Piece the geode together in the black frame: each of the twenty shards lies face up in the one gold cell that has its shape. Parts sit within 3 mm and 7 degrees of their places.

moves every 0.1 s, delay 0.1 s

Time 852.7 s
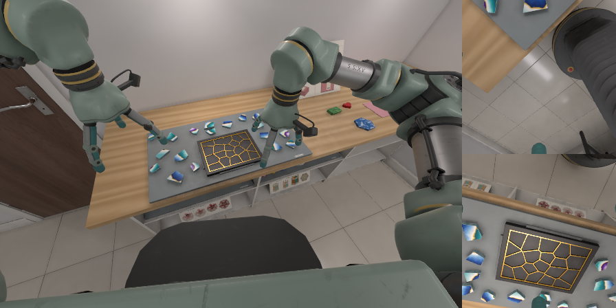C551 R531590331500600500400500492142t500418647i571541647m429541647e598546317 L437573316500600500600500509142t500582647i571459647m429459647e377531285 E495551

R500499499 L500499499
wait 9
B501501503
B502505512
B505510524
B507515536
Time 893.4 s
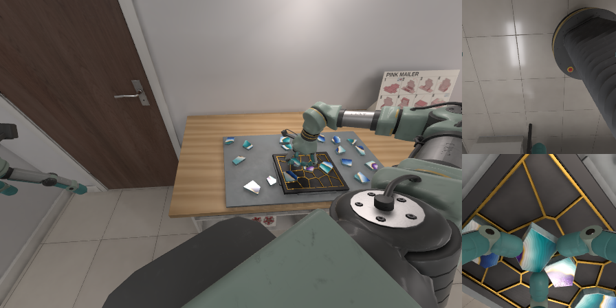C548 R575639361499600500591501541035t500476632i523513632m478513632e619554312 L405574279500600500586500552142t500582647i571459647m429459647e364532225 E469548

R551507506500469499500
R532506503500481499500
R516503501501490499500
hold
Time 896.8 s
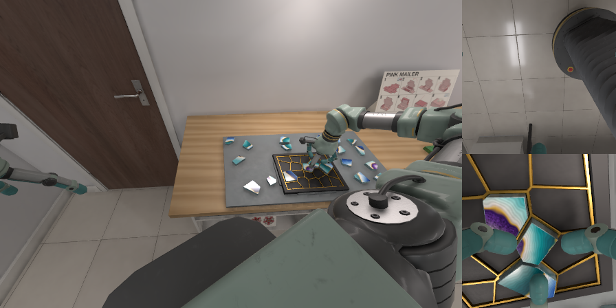C548 R594642364501600501567499574045t500470632i526515632m474515632e622551307 L405574279500600500586500552142t500582647i571459647m429459647e364532225 E469548

R444491522
R433494527500499500500
R427496529
R424498530e453528547
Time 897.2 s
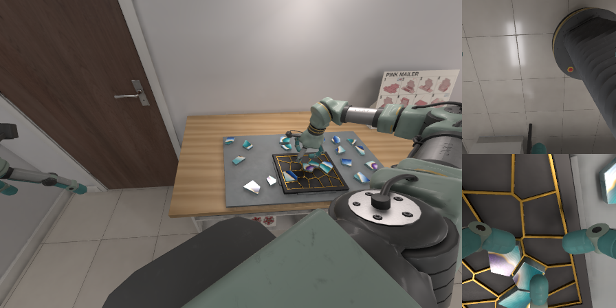C548 R578639370500600501566499575046t500469633i527515632m473515632e616557315 L405574279500600500586500552142t500582647i571459647m429459647e364532225 E469548

R423498530e447525547
R423498530e442520546
R423498530500500500500
R423498530
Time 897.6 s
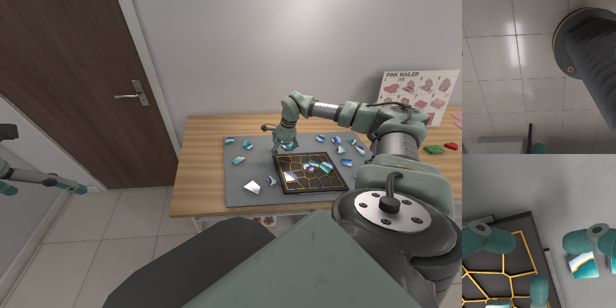C548 R554639380500600500566500575046t500469633i527515632m473515632e601565329 L405574279500600500586500552142t500582647i571459647m429459647e364532224 E469548

R423497530500499500500
R424497530
R424498530
R426498529
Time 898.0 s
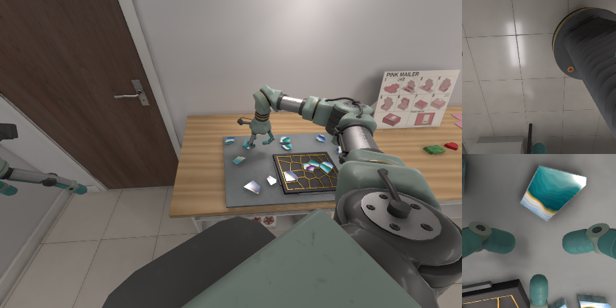C548 R529639391500600500566500575046t500469633i527515632m473515632e579569342 L405574279500600500586500552142t500582647i571459647m429459647e364532224 E469548

R430498527
R441501522
R454503517
R472503510
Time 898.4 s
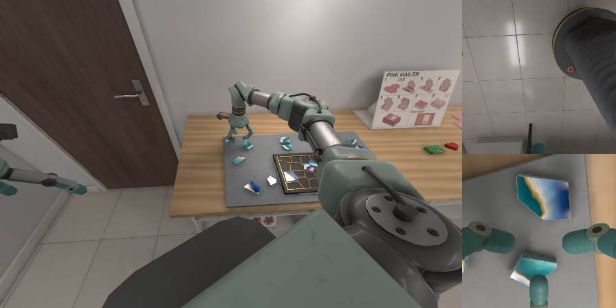C548 R506639400500600500565500576046t500469633i527515632m473515632e554570348 L405574279500600500586500552142t500582647i571459647m429459647e365532224 E469548

hold
hold
hold
hold
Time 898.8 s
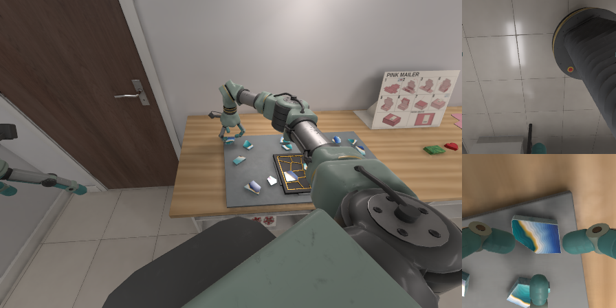C548 R499640403500600500565500576046t500469633i527515632m473515632e544570349 L405574279500600500586500552142t500582647i571459647m429459647e365532224 E469548

hold
R500500499500509500500
R500501499500521500500
R500503500500539501500
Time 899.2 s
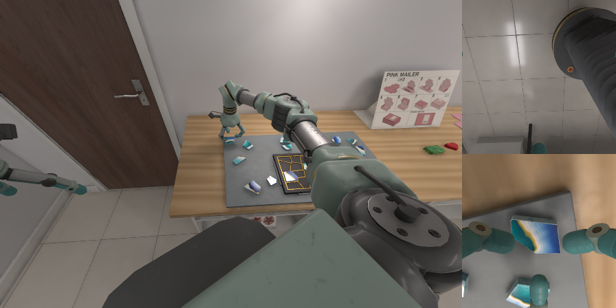C548 R499640403500600500567500575046t500469633i527515632m473515632e544570349 L405574279500600500586500552142t500582647i571459647m429459647e365532224 E469548

R501505500500551501500
R501505500500551501500
R501505500500542500500
R501508500500526500500
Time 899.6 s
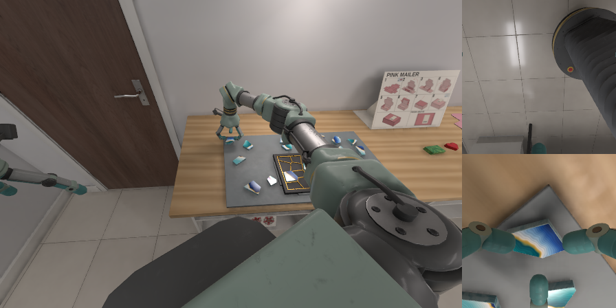C548 R499642404500600500594500535046t500469633i527515632m473515632e543572348 L405574279500600500586500552142t500582647i571459647m429459647e365532224 E469548

R500512499500513500500
R500513498
R500511498
R501507498
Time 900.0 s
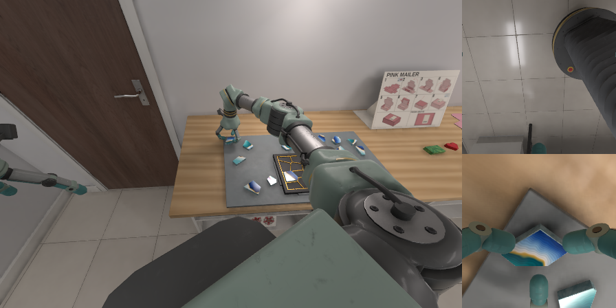C548 R499646404500600500599500513046t500469633i527515632m473515632e541575348 L405574279500600500586500552142t500582647i571459647m429459647e365532224 E469548

hold
hold
hold
hold
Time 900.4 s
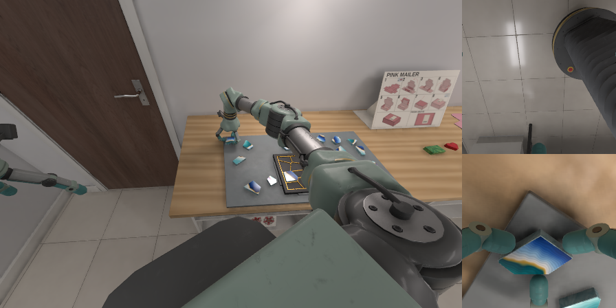C548 R499648404500600500599500513046t500469633i527515632m473515632e540576347 L405574279500600500586500552142t500582647i571459647m429459647e365532224 E469548

hold
hold
R501498498
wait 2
Rt500504500i496498500m504498500
R501498498
hold
Rt500505500i496498500m504498500
Rt500502499i498499499m502499499
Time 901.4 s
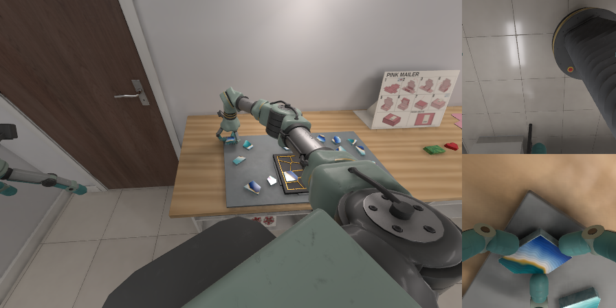C548 R499648404500600500599500513038t500472633i523514632m477514632e540576347 L405574279500600500586500552142t500582647i571459647m429459647e365532224 E469548

Rt500504498i496497498m504497498
R501495498i495497497m505497497
R501490498t500505498i494497497m506496497
R507483496t500506498i493497497m507496497e509497501
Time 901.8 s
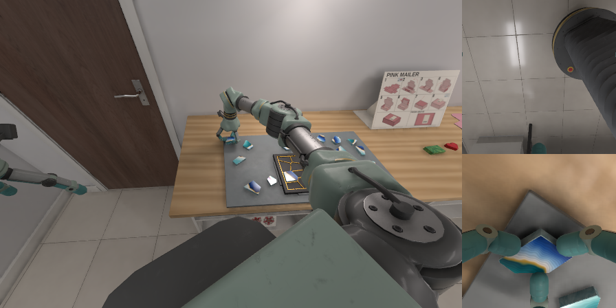C548 R499647404500600500599500513036t500474632i523512632m478513632e541576347 L405574279500600500586500552142t500582647i571459647m429459647e365532224 E469548

R518477492t500506497i492497496m508495496
R535475485t500506497i492496496
R553478479500499500500t500507496i491495495m510494495
R567485474500498500500i490495495
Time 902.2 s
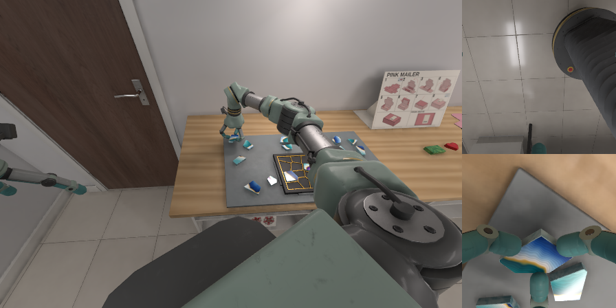C548 R506640401500600500599500513036t500474633i522513632m477513632e549574348 L405573279500600500586500552142t500582647i571459647m429459647e365532224 E469548

R576491471t500508496m511493494
R579496469499498500500
R581498468499498500500
R581498468
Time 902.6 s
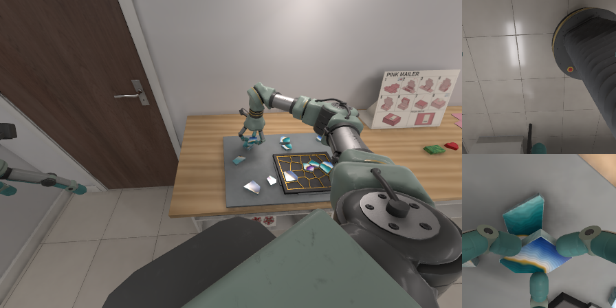C548 R529638393500600501599500515036t500474633i522513632m477513632e575571343 L405573279500600500586500552142t500582647i571459647m429459647e364532224 E469548

R581498469500498500500
R581498469500498500500
R581498469
R580498469499498500500
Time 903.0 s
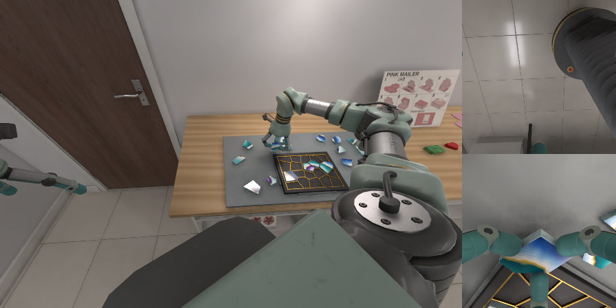C548 R556638383500600501598500517036t500474633i522513632m477513632e599567331 L405573279500600500586500552142t500582647i571459647m429459647e364532224 E469548

R577497470499498500500
R568500473500498499500
R556505478500498499500
R539507484
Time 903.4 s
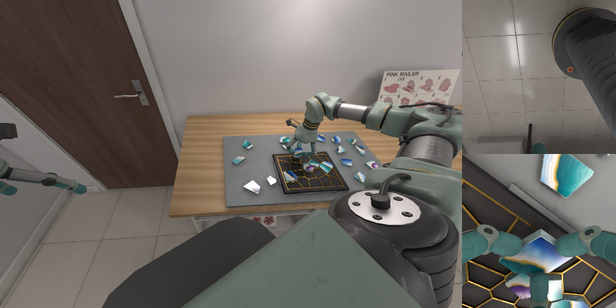C548 R580638374500600500598500519036t500474633i522513632m477513632e614559318 L405573279500600500586500552142t500582647i571459647m429459647e364532224 E469548

R522505491
Rt500507496i490497495
hold
hold
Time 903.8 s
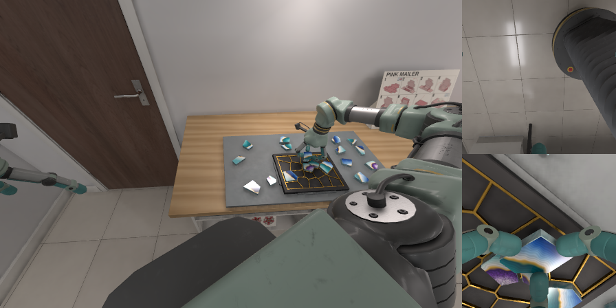C548 R587640372500600500598500521036t500474633i522513632m477513632e618556313 L405573279500600500586500552142t500582647i571459647m429459647e364532224 E469548

hold
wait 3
R498498499
hold
hold
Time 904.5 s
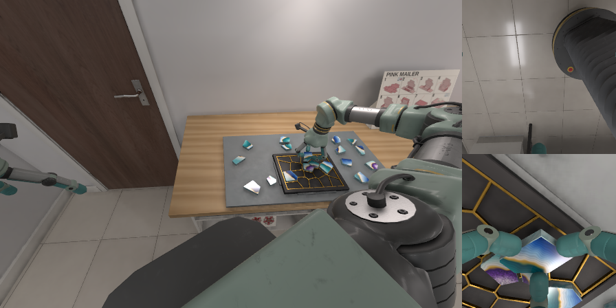C548 R587640372500600500598500520036t500474633i522513632m477513632e618556313 L405573279500600500586500552142t500582647i571459647m429459647e364532224 E469548

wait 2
R499501499500499500500
R498504499499498499500
R499507499
R499508499
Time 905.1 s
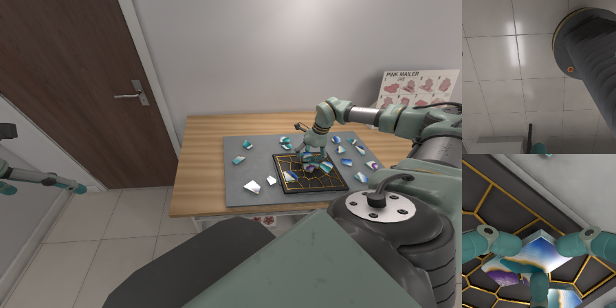C548 R587641372501600500598500521036t500474633i522513632m477513632e618556314 L405573279500600500586500552142t500582647i571459647m429459647e364532224 E469548

R500507499
R499505499
R500503498
hold
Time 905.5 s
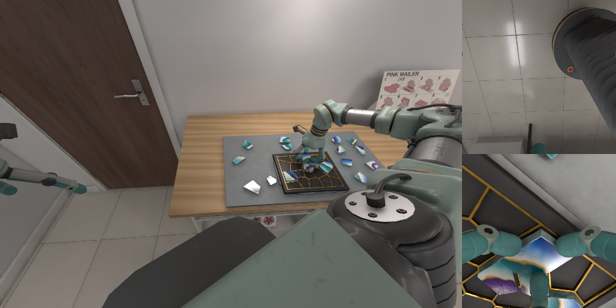C548 R587644372501600499598499522036t500474633i522513632m477513632e617557315 L405573279500600500586500552142t500582647i571459647m429459647e364532224 E469548

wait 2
R500498499
Rt500506497i492499496m510495494
Rt500503499i496499499m505497498
Rt500499500i500499500m501500500
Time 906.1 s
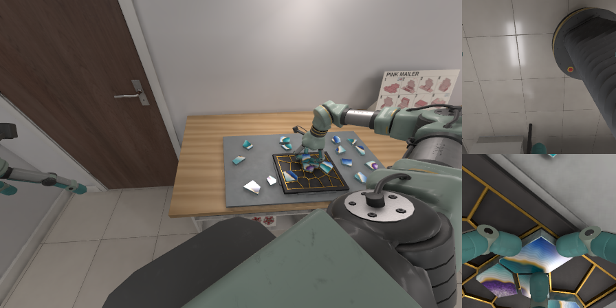C548 R587645372501600499598499522036t500474633i522513632m477513632e617558315 L405573279500600500586500552142t500582647i571459647m429459647e364532224 E469548

R499497499t500498500i501501500m499501500
Rt500497500i503502500m497501500
R499494499t500495500i504503500m496502500
R500489498i504502500
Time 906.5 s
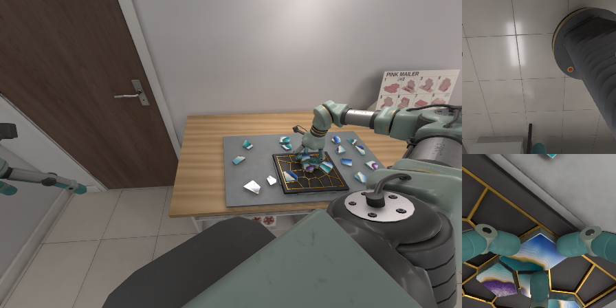C548 R587644372501600499598499522038t500473633i523514632m476514633e617558315 L405573279500600500586500552142t500582647i571459647m429459647e364532224 E469548

R495485495
R485484488500502500500
R469486478500504500500
R452489466501506500500
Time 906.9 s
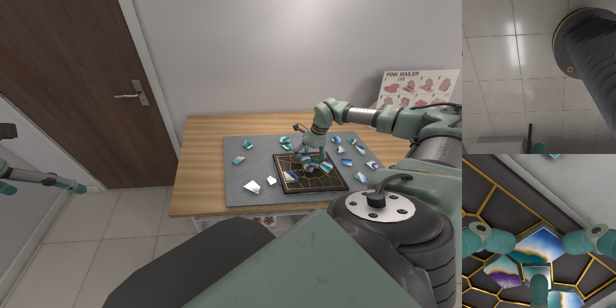C548 R585641371501600499598499522046t500469633i526515632m473516633e617556314 L405573279500600500586500552142t500582647i571459647m429459647e364532224 E469548

R440492458501507500500
R433495453501508501500
R431497451500508501500
R430499451500509501500
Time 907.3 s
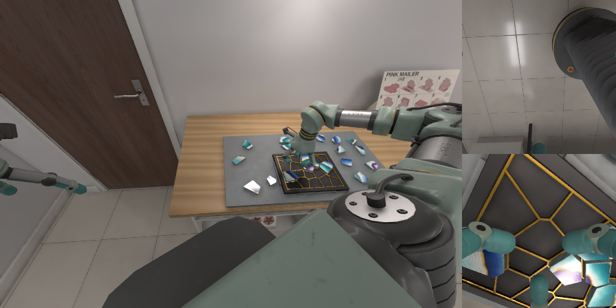C548 R568638359501600500599499515046t500469633i527516632m473516633e617556314 L405573279500600500586500552142t500582647i571459647m429459647e364532224 E469548

R437501455500508501500
R449503463500507501500
R465504474500505501500
R481502485
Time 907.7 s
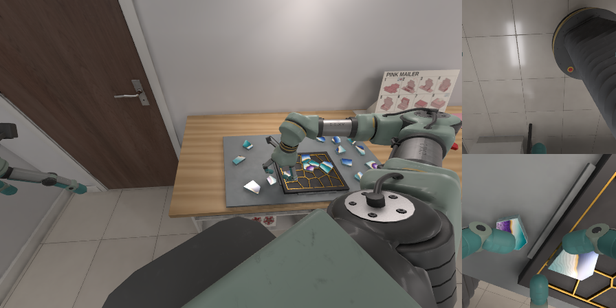C548 R548639345500600500600500506046t500469633i527516632m473516633e611563320 L405573279500600500586500552142t500582647i571459647m429459647e364532225 E469548

hold
hold
hold
hold
